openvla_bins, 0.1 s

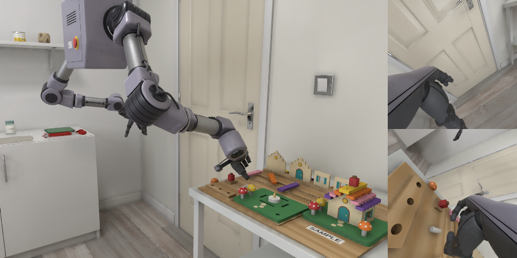R 190 176 1113, 51 77 39, -21 -33 92, 12, tips 16 27 108, 23 65 110, 5 44 74, -11 40 66, -27 38 59. L -332 29 1696, -2 98 19, -81 10 -58, 96, tips 15 12 123, 26 -105 124, 5 -106 125, -16 -106 122, -40 -102 103. Base. Camera 1237, 1 -98 -18

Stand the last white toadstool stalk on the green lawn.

128 131 128 131 118 121 34 128 128 128 128 128 128 128 128 128 128 128 128 128 128 128 128 128 128 128 128 128 255 128 128 128 128 128 128 128 128 128 128 128 128 128 128 128 128 128 128
